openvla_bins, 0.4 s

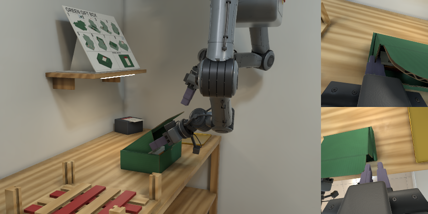R 107 -22 1420, -41 89 21, 35 -6 93, 16. L -23 142 1225, -79 47 40, 37 -17 91, 2. Base. Camera 1241, 1 -99 -16

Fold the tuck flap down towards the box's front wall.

91 147 84 116 130 103 43 128 128 128 128 128 128 1 128 128 128
